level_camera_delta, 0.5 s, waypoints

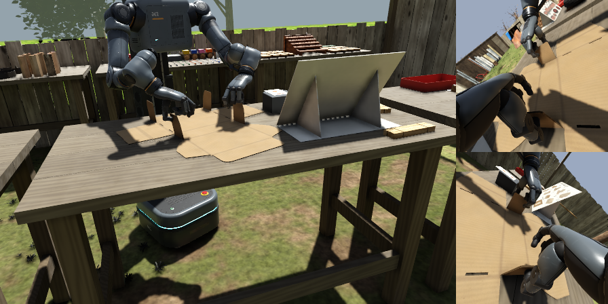R -185 331 1093, 13 99 2, 99 -13 7, 31, tips 17 14 109, 27 78 110, 6 44 75, -13 40 67. L 12 330 1223, -6 99 -12, 48 14 87, 31, tips 17 -14 109, 27 -78 110, 6 -44 75, -13 -40 67. Base. Camera 1249, -2 39 92, 100 4 0

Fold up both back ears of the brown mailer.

R541528521500515503499t501500499i500500500m500500500r500500500 L465529473503484499499t501500501i501500500m500500500r500500500
